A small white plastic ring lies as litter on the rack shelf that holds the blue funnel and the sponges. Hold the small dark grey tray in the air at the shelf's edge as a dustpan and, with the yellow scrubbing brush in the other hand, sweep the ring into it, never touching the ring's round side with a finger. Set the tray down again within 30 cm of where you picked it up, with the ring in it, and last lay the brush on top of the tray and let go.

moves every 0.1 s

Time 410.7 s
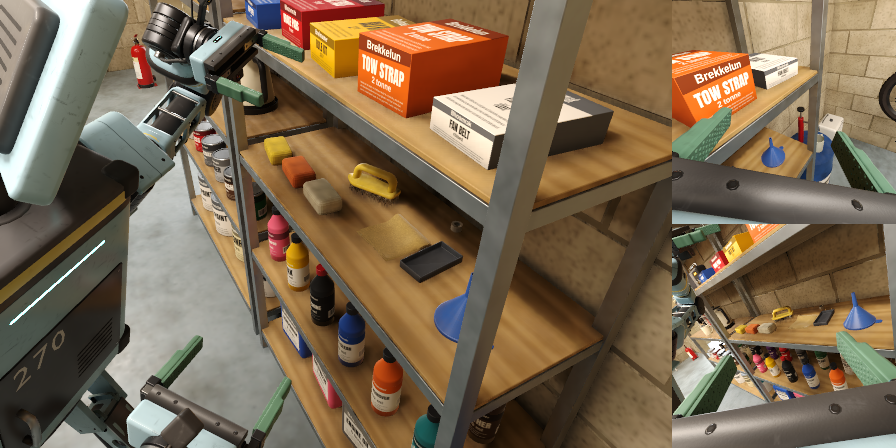C536 R470612343537507593591517463110e406673289 L478558431587520456451529417110e420593517

hold
R500503500e499502495 L501503500
R501510500500500501500e497506487 L503510499500500501500e505508499
R502518499e498513481 L504517499e507516498
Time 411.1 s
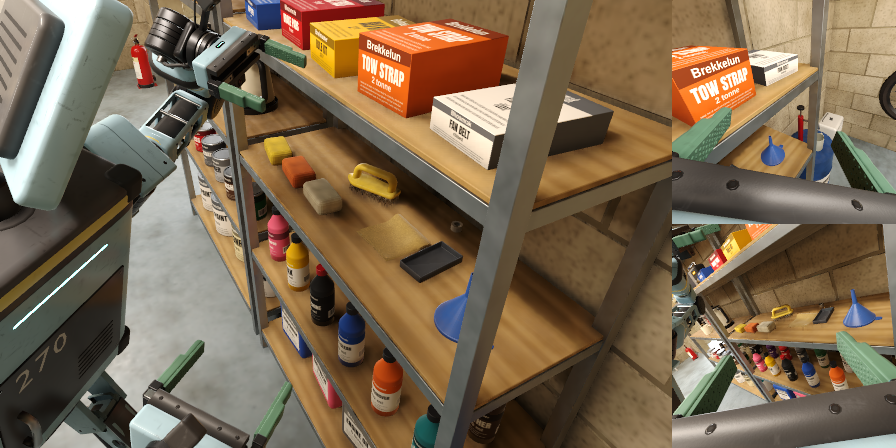C536 R470615343537507593591518462110e405674286 L479561431587521456451528417110e422594517

R501522499501500501500e500518480 L502521499500500501500e510523497
R500525500e500522481 L501525500e514530497
R500525500e499521483 L500526501e515532497
R500522500e501520487 L499523500e510527498
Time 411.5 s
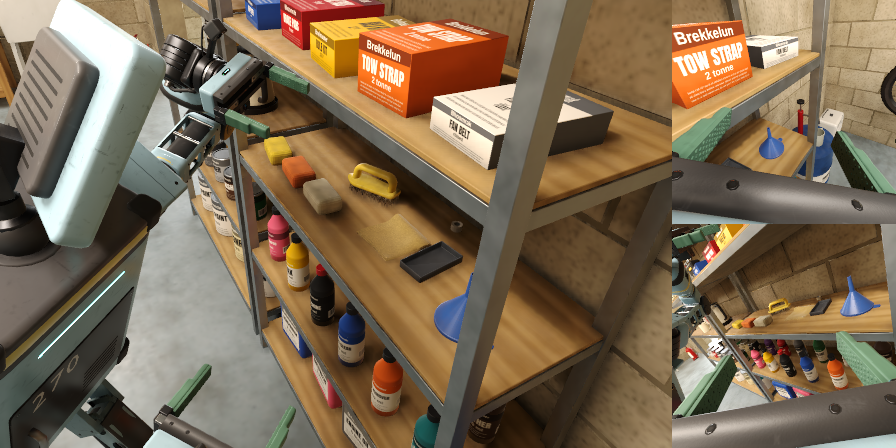C536 R470626343537507593591519463110e404683278 L480571431587521456451528417110e428607515

R499519500e503519490 L499520500e505522498
R499519500e503519491 L499519500e503521499
R500519500e503518491 L499519500e504521499
R500518500e503518491 L499519500e504521499
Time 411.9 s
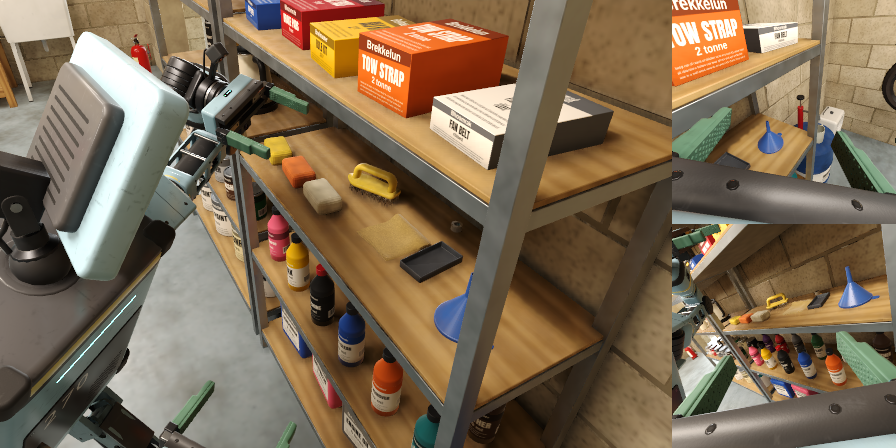C536 R470635343537507593591519463110e405691274 L479580431587521456451528417110e430617515

R499519500500500499500e502518492 L499520500e504523499
R499520500e501518492 L499520501500500499500e504523499
R500521500e500518492 L499521501e505524499
R500519501e501516492 L499520500e505522499
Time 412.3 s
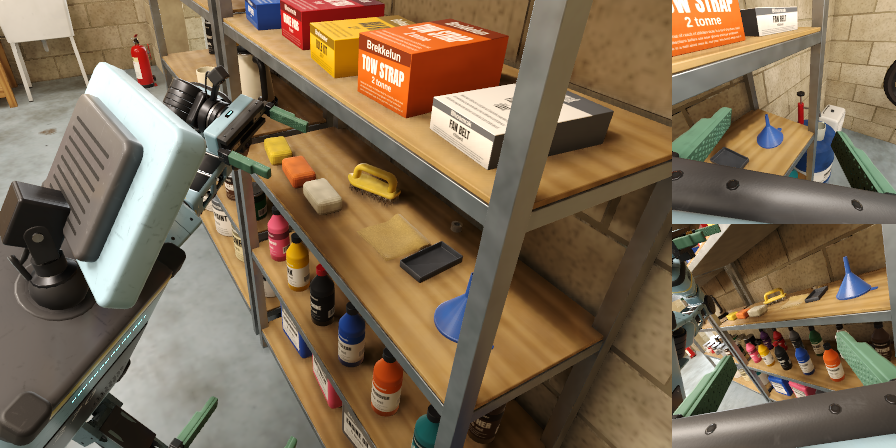C536 R470644343537506593591518463110e405699270 L479589431587520456451528417110e432627514

R500519500e501515491 L499519500e504520499
R499516500499500499500e503514491 L499516500e500517500
R499510500e504509491 L499510500e497512500
Re502502492 L499504501500500499500e498505500
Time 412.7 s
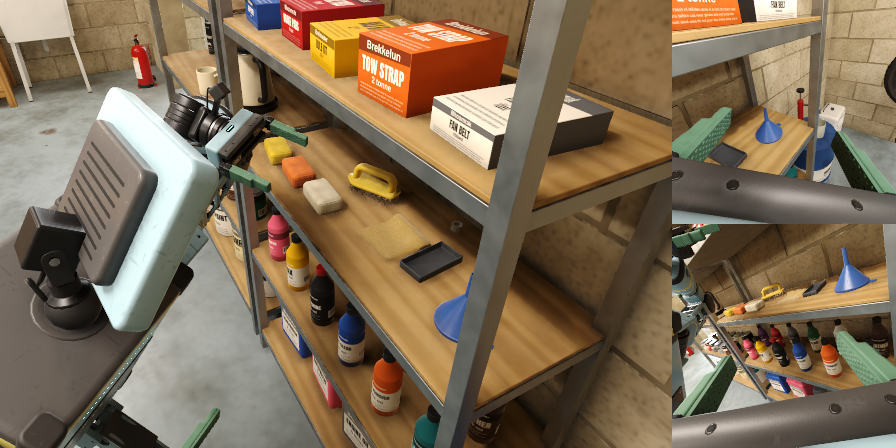C536 R470650343537507593591517462110e406705266 L478595431587520455451528417110e432634514

hold
L500500500
hold
hold
L513501508501497499479
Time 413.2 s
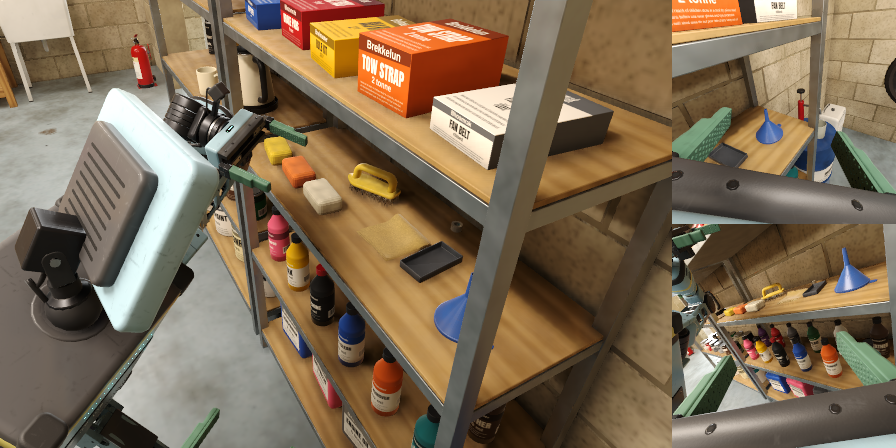C536 R470650343537507593591517463110e406705265 L478595431587520456452529417110e432635514

L527502516503494498500
L540507521504492498500
L547513523503489498500
L548521521502487499500
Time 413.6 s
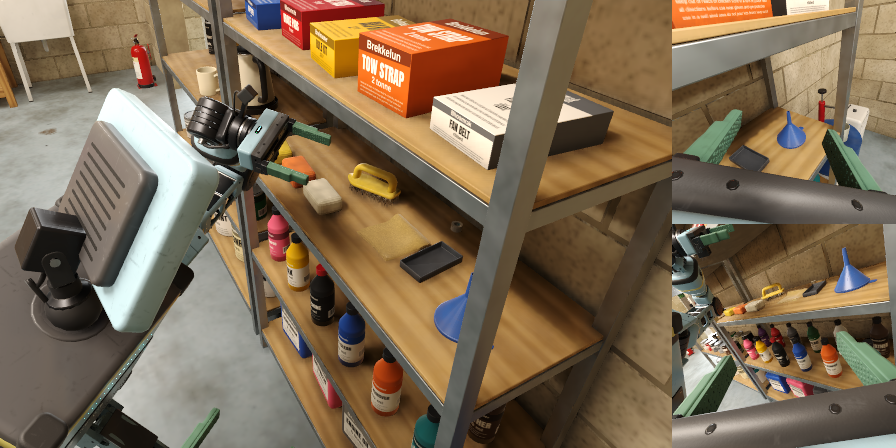C536 R470650343537507593591517463110e406705265 L491597438592519465460533415089e439642512

L547527518501487500500
L545533514500486502500
L541538511498485504500
L535540508496484505500
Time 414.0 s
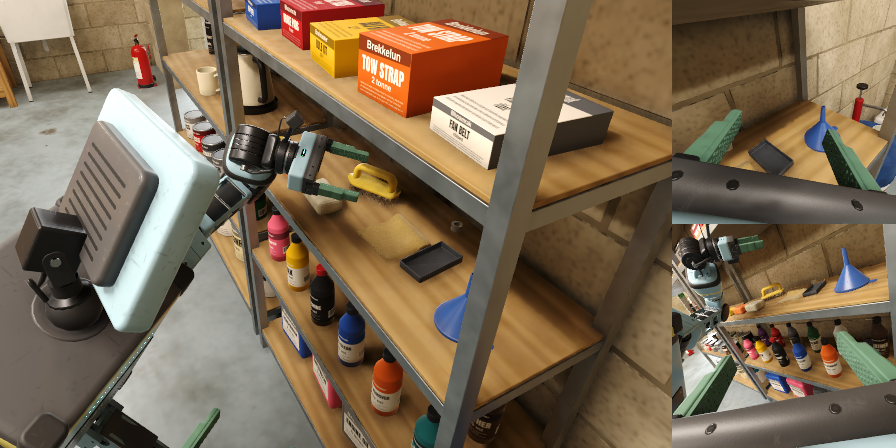C536 R470650343537507593591517462110e406705265 L514612446597522486479533408089e444648510

L529541506495484506500e474449507
L522541505494484507500e472427501
L517539503493484508500e488430490
L517534502492485509500e506447483
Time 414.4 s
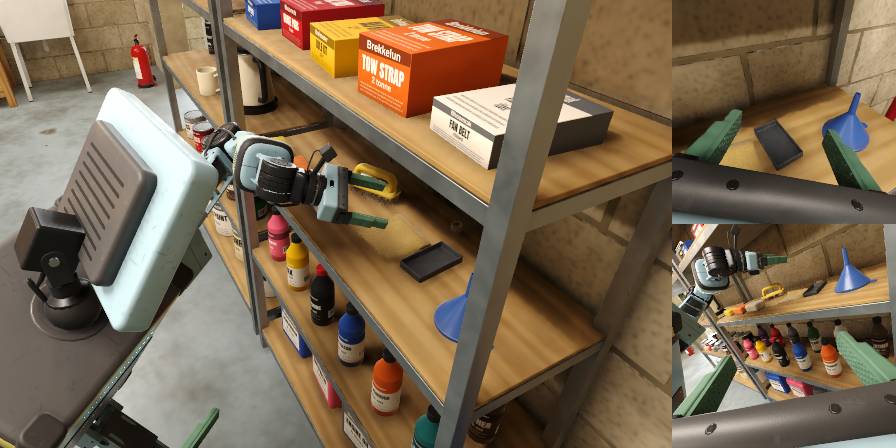C536 R469650343537507593591517463110e406705265 L524629448595532508500524403089e435624511

L519530503492485510500e516460480
L520526504492486510500e519466478
L521522504492486509500
L521519504491486509500
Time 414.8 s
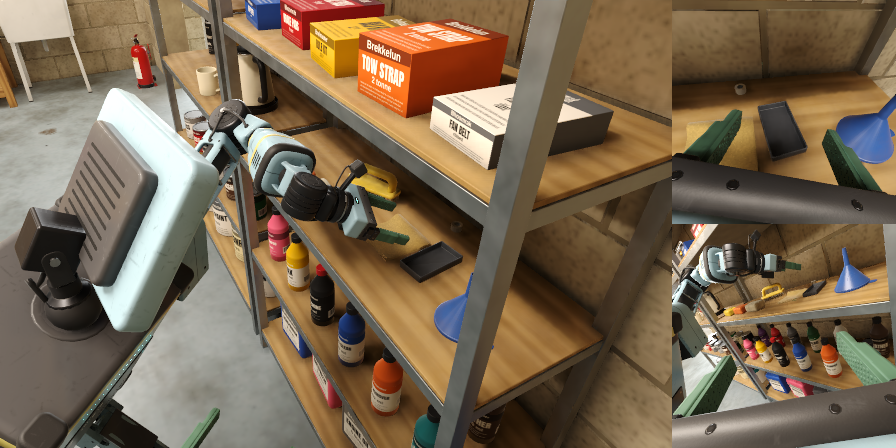C536 R470650343537507593591517462110e406705265 L531640450587545522517515403089e443608501

L521519503491486510500
L520517503491486510500
L519516502491487509500
L518516501490487509500
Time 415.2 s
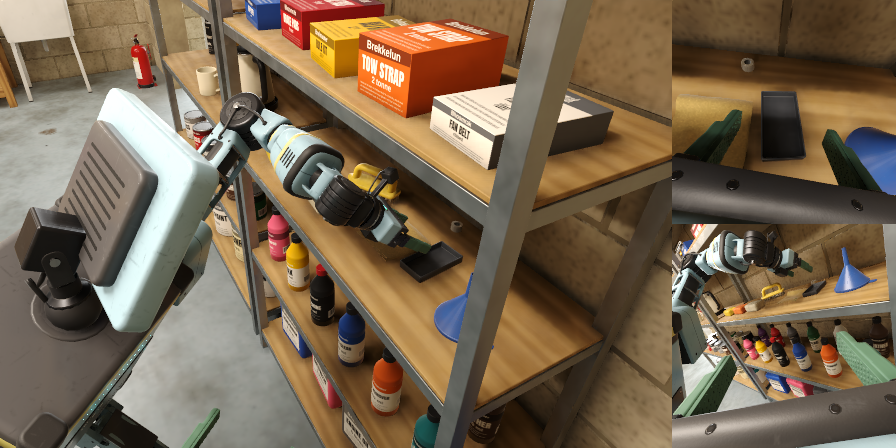C536 R470650343537507593591517462110e406705265 L540648451573560533536507407089e452601490

L517515501490487509500
L514512501492489508500
L510509501494492506500
L505505500497495503500
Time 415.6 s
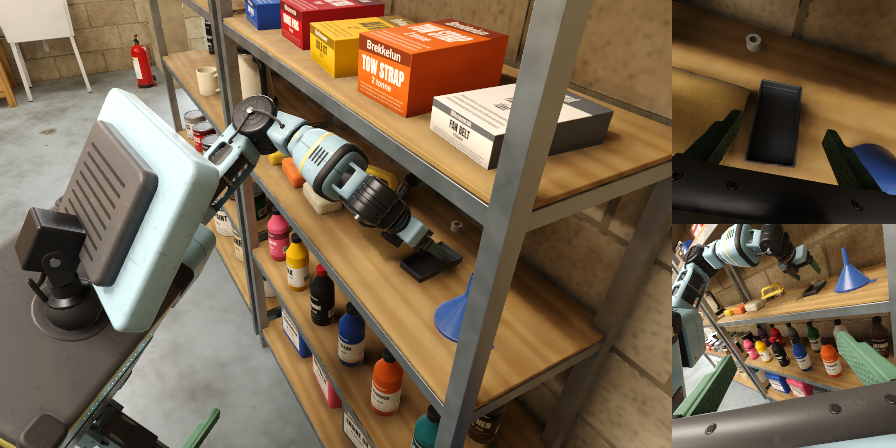C536 R470650343537507593591517462110e406705265 L547653452558573536552501415089e460600483

hold
hold
hold
L502511504500500500494
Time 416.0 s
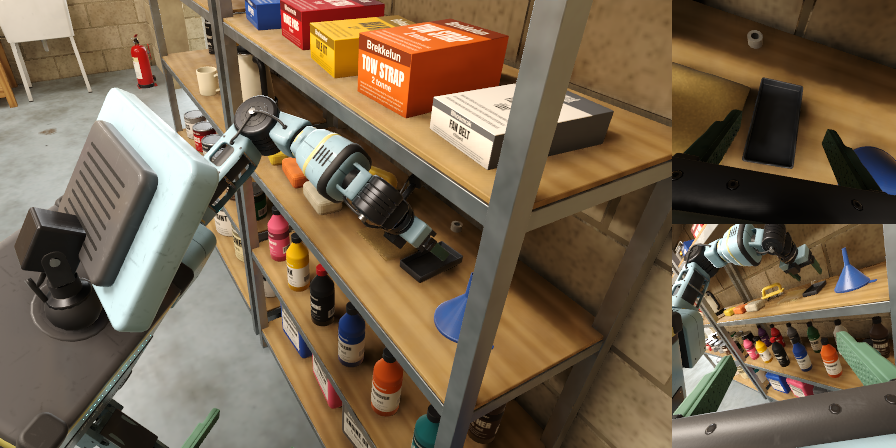C536 R470650343537507593591517463110e406705265 L548654452556574537555500416089e460600482

L504522507500499500500
L506528508
L506528507
L505524506
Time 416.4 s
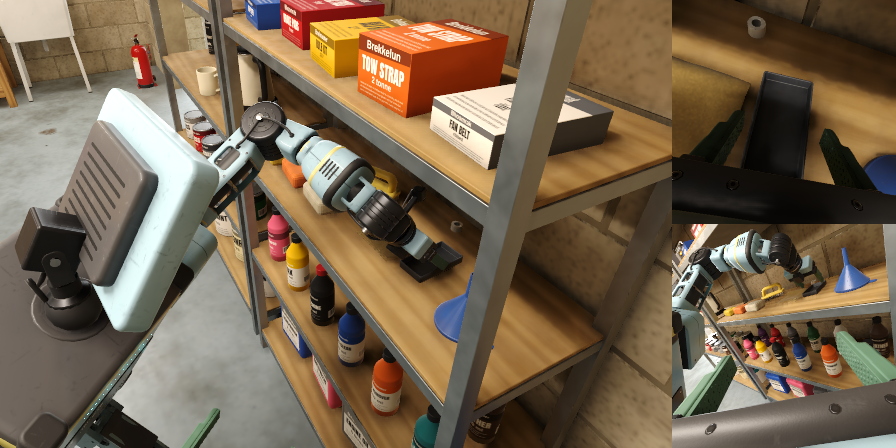C536 R470650343537507593591517463110e406705265 L550665455555574537555500417083e463603483

L504517504
L503508502
hold
L500500500
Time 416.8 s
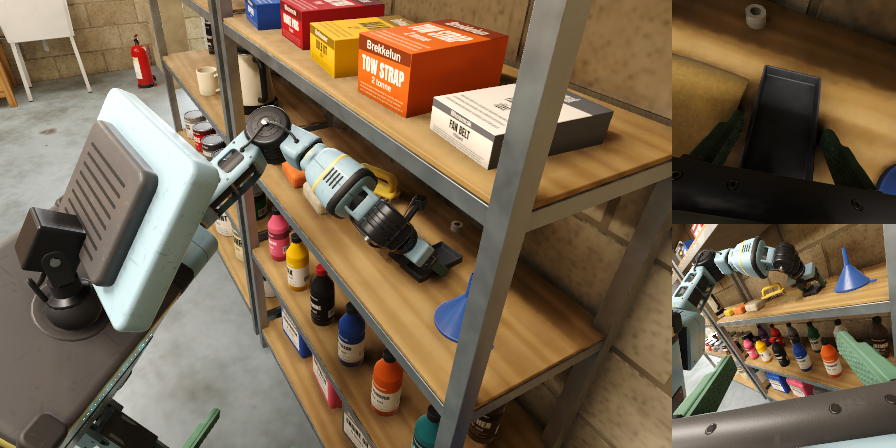C536 R470650343537507593591517463110e406705265 L551670456555574537555500417083e464605483

L500500500500499499460
L500500500500499500460
L500500499500500500460
L500500499500500500460
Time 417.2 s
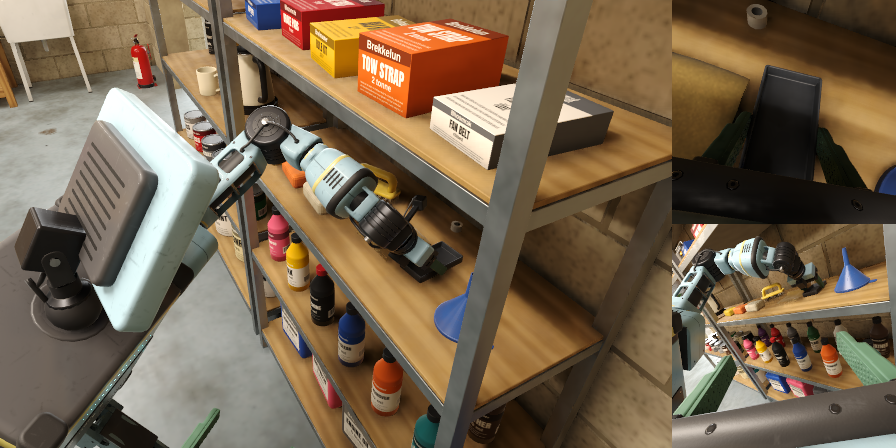C536 R470650343537507593591517463110e406705265 L551670456556574538556500417070e464605483

L500500500500500500490
L500500500500500500490
L500500500500500500490
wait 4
L500485500500502500500
L500470499500505500500
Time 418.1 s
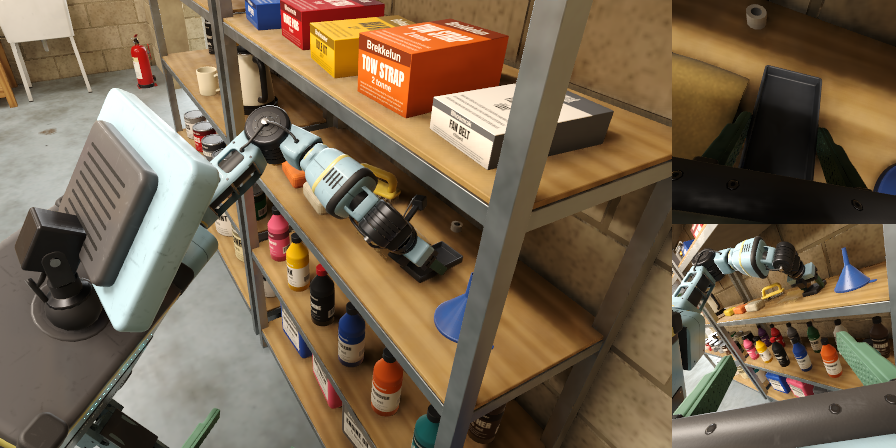C536 R470650343537507593591517463110e406705265 L551668456556574537555500417070e464605483

L497457494500509500500
L492456488500513500500
L487468482500517499500
L483486478500518499500
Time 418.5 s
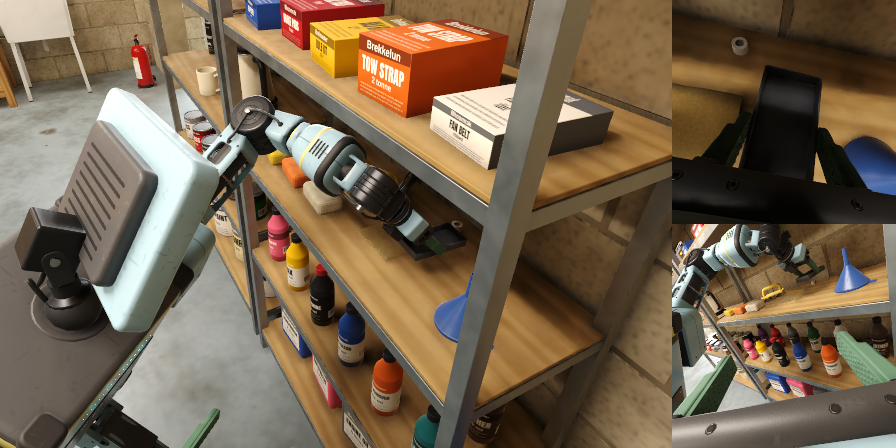C536 R470650343537507593591517463110e406705265 L548652451562575525538500408070e456601488

L481496476501519500500e489510516
L481499475501519500500e491511515
L480499474500519500500
L480499474500519500500
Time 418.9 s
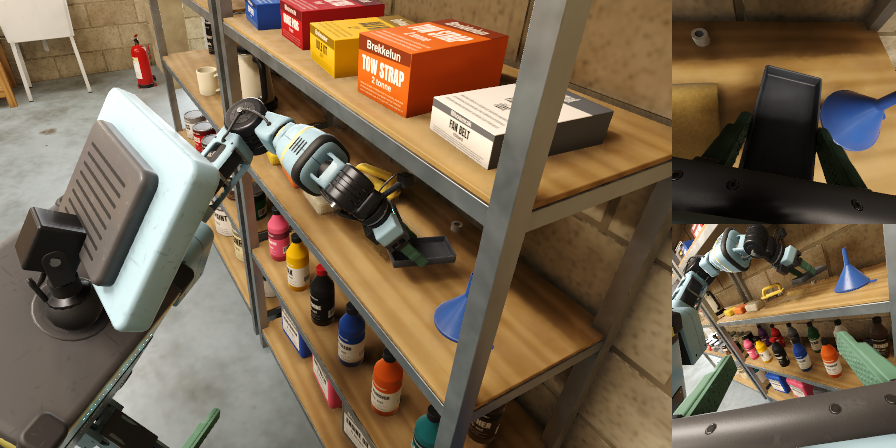C536 R470650343537507593591517463110e406705265 L540651440566574507511500401070e452605494

L482500476500519500500
L484500477500519500500
L486499478500519500500
L488499479500520499500
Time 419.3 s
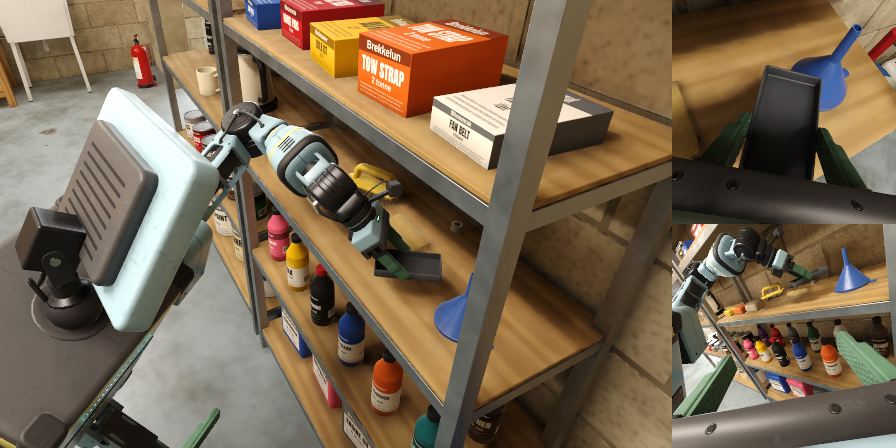C536 R470650343537507593591517463110e406705265 L533651431566575490485500401070e450609498

L491499482500520499500
L493499484500519500500
L496499485500519500500
L499499486500519500500
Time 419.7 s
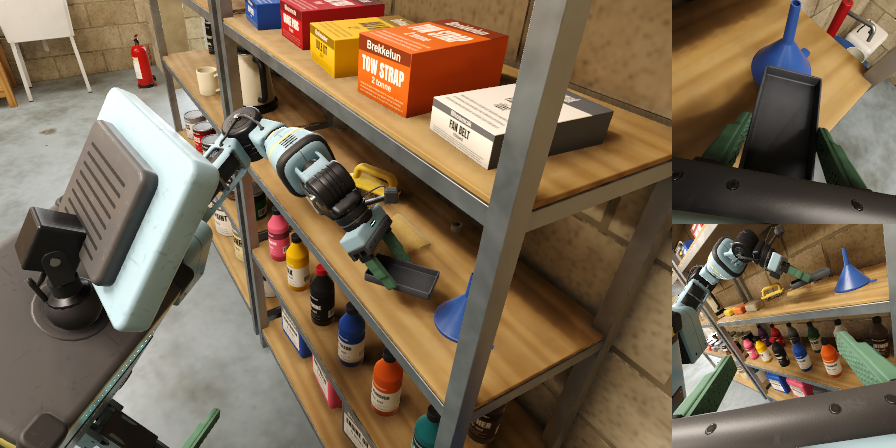C536 R470650343537507593591517463110e406705265 L529651423559574469454500411070e449613500

L500499488500519500500
L500499489500519500500
L500499489500519500500
L500499489500519500500
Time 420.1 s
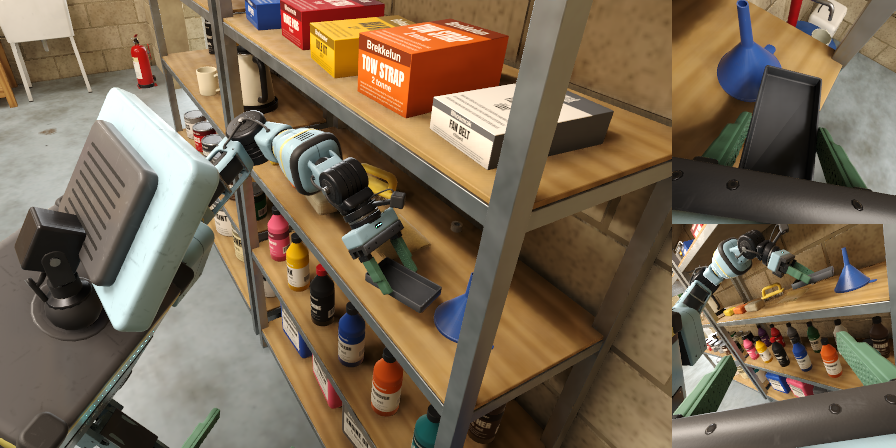C536 R470650343537507593591517463110e406705265 L529651418547575454430500428070e451615500

L500499488500519499500
L500502489500519499500
L500512492500515500500
L500523494500511500500
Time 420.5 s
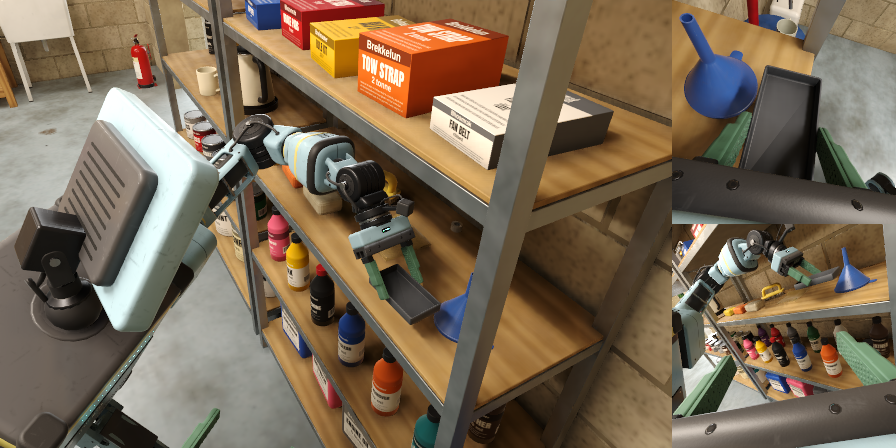C536 R470650343537507593591517463110e406705265 L529652413535575443415500448070e455617498

L500527497
L500525500499502500500
L499514501
L499504500
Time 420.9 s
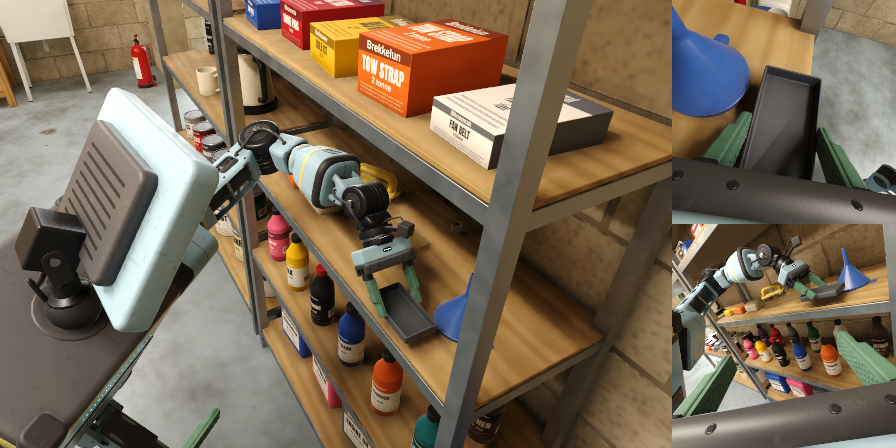C536 R470650343537507593591517463110e406705265 L529663412530574440411500454070e457620498

hold
hold
L500506500
L500512500
